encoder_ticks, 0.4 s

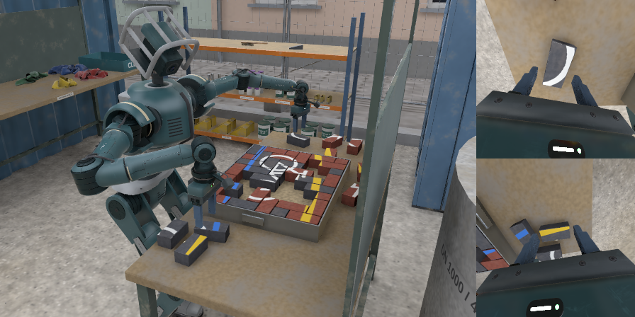R joints 80 73 -70 110 -89 101 37, 407 -360 170, 0 0 -100, 0 -100 0, 68. L joints 102 80 -115 56 -81 80 -40, 386 672 90, 0 1 -100, -27 -96 -1, 68. Torso joints 360. Base. Camera 907 -1246 811, -37 83 -41, 91 41 0
2958,2875,1249,3296,1032,3196,2466,68,3213,2954,742,2689,1123,2963,1594,68,360,0,0,2048

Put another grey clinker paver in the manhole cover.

2958,2875,1249,3296,1033,3196,2466,68,3171,2956,734,2704,1141,2916,1573,68,360,0,0,2048
